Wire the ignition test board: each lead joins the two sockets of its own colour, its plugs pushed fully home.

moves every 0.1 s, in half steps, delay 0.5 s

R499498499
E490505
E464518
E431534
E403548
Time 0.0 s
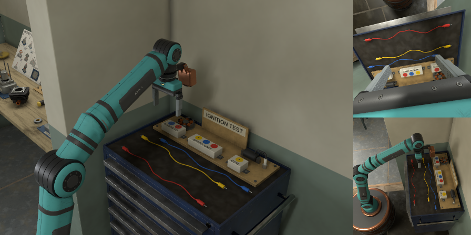C530 R494684575500600500428500569110

E393553
E405547
E436532
hold
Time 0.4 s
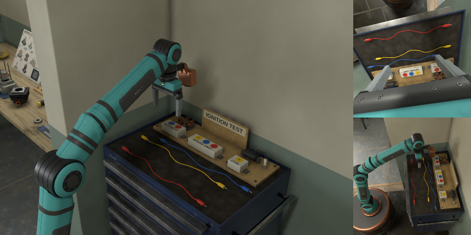C530 R494684575500600500428500569110

hold
hold
hold
hold
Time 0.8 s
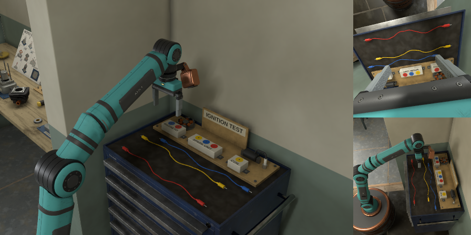C530 R494684575500600500428500569110

hold
R498502504501508501500
R498506513501516504494
R498516527500528508500
R499526538499538510489
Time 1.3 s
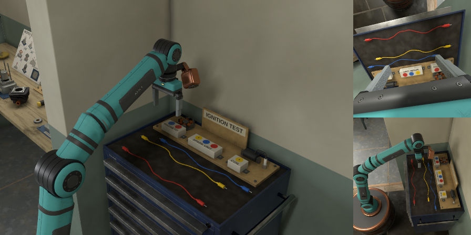C530 R494684575500600500428500569110

R500536544499544513500
R499540544500546513488
R499544544500548513500
R499548545501548513487
R499552544500548512500
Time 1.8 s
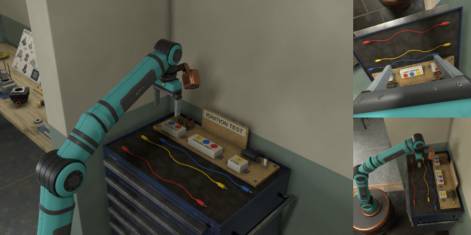C530 R493685577498600500433498574104

R499554545500548513487
R502556545501546513500
R501558543501546513488
R501556542500548513500
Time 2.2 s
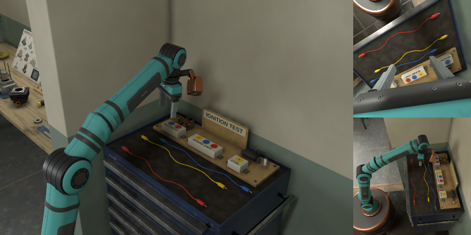C530 R494691584491600501453495588084

R499556541501548513489
R500558541500548512500
R500560540500546512494
R499560538501548512500
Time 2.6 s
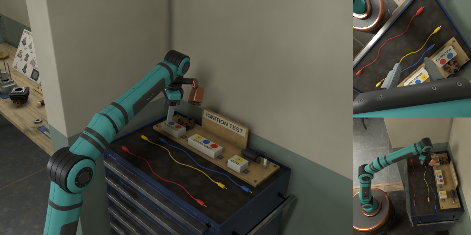C530 R494700592485599504479493598058

R499560538502548512497
R499560536500548512500
R499558536499546514500
R499556535500546514500
